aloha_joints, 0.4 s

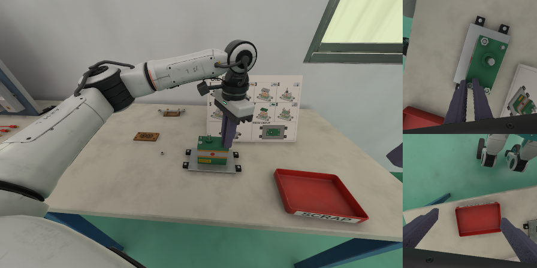R joints 145 47 -116 96 -52 103 -135, 400 -259 273, 0 1 -100, 0 100 1, 128. L joints 99 23 -83 83 -83 101 -163, 498 94 120, 0 -1 -100, 70 71 -1, 12. Torso joints 297. Base. Head 24 38. Camera 149 35 429, 72 32 -62, 40 -92 0
[1.725, 0.400, -1.454, 1.449, -1.445, 1.758, -2.854, 0.09, 2.539, 0.817, -2.030, 1.679, -0.909, 1.794, -2.354, 1.00, 0.297, 0.000, 0.000, 0.000, 0.414, 0.668]

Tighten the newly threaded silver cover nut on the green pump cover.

[1.724, 0.400, -1.454, 1.448, -1.445, 1.758, -2.874, 0.21, 2.539, 0.816, -2.030, 1.679, -0.909, 1.794, -2.354, 1.00, 0.297, 0.000, 0.000, 0.000, 0.412, 0.667]
